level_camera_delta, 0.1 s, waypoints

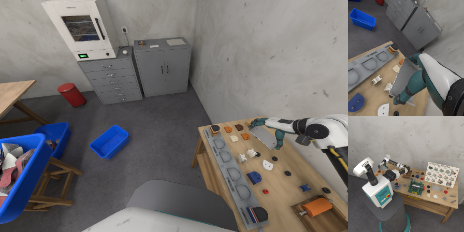R 423 487 289, 0 100 -1, -49 0 87, 96, tips 15 -22 118, 21 114 120, 4 113 122, -13 112 119, -28 103 102. Base. Camera 687, -1 76 65, 100 1 0

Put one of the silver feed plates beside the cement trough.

R500502500500500500500t497514504i500488504m500492502r501494502
